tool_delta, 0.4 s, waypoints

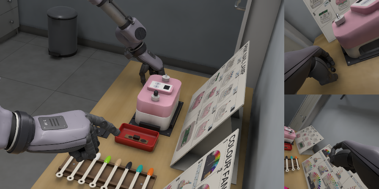R -52 467 526, 44 88 20, 79 -48 37, 0, tips 32 78 95, 26 110 122, 5 41 64, -11 37 59, -27 36 54. L 105 744 1265, 0 100 0, -100 0 4, 27, tips 15 -26 124, 22 -68 126, 5 -68 125, -11 -40 66, -27 -38 59. Base. Camera 759, 5 53 85, 100 -10 0

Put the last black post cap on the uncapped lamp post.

R500500500t500501500i500500500m500500500r500500500l500500500 L500500500500500500490t500495500i499506500m500504500r500500499l500500500 B500500500
